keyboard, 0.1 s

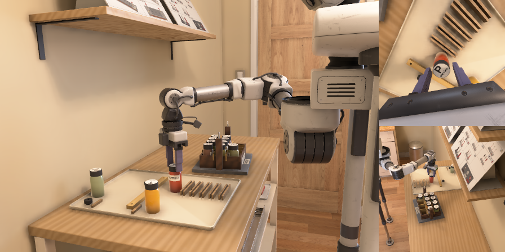R -61 328 1013, 0 100 0, 50 -1 -87, 52. Base. Camera 422, -1 19 98, 100 4 0

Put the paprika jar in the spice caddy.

-
